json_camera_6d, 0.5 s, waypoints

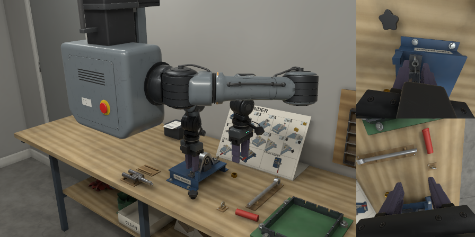R 240 146 1382, 3 94 34, -66 27 -70, 52. L 62 212 1574, 3 94 34, -69 -22 69, 27. Base. Camera 818, -3 -94 -34
{"right": {"position": [0.240, 0.146, 1.382], "rotation": [0.750, 0.202, -0.630, -0.661, 0.275, -0.698], "gripper": 0.052}, "left": {"position": [0.062, 0.212, 1.574], "rotation": [-0.725, 0.254, -0.640, -0.688, -0.221, 0.691], "gripper": 0.027}, "base": [0.000, 0.000, 0.000]}

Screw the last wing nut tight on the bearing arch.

{"right": {"position": [0.239, 0.146, 1.382], "rotation": [0.750, 0.202, -0.630, -0.661, 0.274, -0.699], "gripper": 0.052}, "left": {"position": [0.062, 0.212, 1.574], "rotation": [0.368, 0.301, -0.880, -0.929, 0.155, -0.335], "gripper": 0.027}, "base": [0.000, 0.000, 0.000]}
